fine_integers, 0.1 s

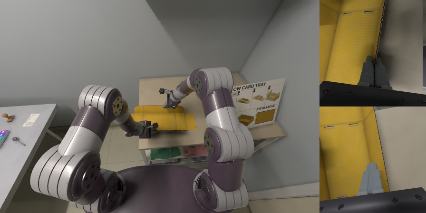R 528 -41 92, 19 41 -89, 98 -2 20, 0. L 384 32 34, 36 -47 -81, -91 0 -41, 6. Base. Camera 18 -1 737, 62 0 -78, -1 -100 0
52828,-4116,9151,-20404,-20877,-6527,0,38390,3204,3359,19613,-21929,9590,632,0,0,0

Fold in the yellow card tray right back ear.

52861,-4279,9122,-20403,-20877,-6530,1,38397,3019,3285,19619,-21915,9567,0,-163,824,-242
